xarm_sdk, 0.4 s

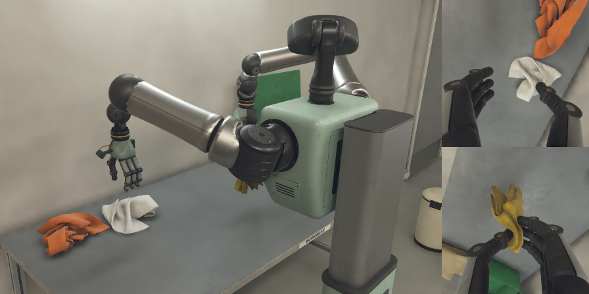R 494 -214 268, -1 0 -100, 78 63 0, 8, tips 0 -11 143, 23 11 145, 0 15 147, -23 9 145. L 638 236 212, 0 0 -100, 100 8 0, 74, tips 0 46 145, 23 -46 147, 0 -46 147, -23 -46 147. Base. Camera -531 963 814, 66 -67 -34, -71 -70 2
right.set_servo_cartesian([493.8, -213.6, 267.9, -179.7, -0.5, 129.0])
right.set_gripper_position(53)
right.move_thumb(0.0, -10.8, 143.1)
right.move_index(23.0, 10.6, 145.1)
right.move_middle(0.0, 14.8, 146.7)
right.move_ring(-23.0, 9.3, 145.0)
left.set_servo_cartesian([638.5, 235.8, 211.5, 179.9, -0.3, 94.4])
left.set_gripper_position(502)
left.move_thumb(0.0, 45.8, 145.2)
left.move_index(23.0, -46.0, 146.8)
left.move_middle(0.0, -46.3, 147.0)
left.move_ring(-23.0, -46.0, 146.8)
base.move(0.0, 0.0, 0.0)

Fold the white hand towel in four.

right.set_servo_cartesian([493.9, -213.7, 268.0, -179.8, -0.4, 129.0])
right.set_gripper_position(0)
right.move_thumb(0.0, -0.9, 138.8)
right.move_index(23.0, 5.9, 143.4)
right.move_middle(0.0, 6.3, 144.1)
right.move_ring(-23.0, 5.5, 144.2)
left.set_servo_cartesian([638.2, 214.1, 167.5, 179.7, 0.2, 101.1])
left.set_gripper_position(488)
left.move_thumb(0.0, 43.4, 145.2)
left.move_index(23.0, -42.9, 146.8)
left.move_middle(0.0, -43.4, 147.0)
left.move_ring(-23.0, -42.9, 146.8)
base.move(0.0, -0.1, 0.0)
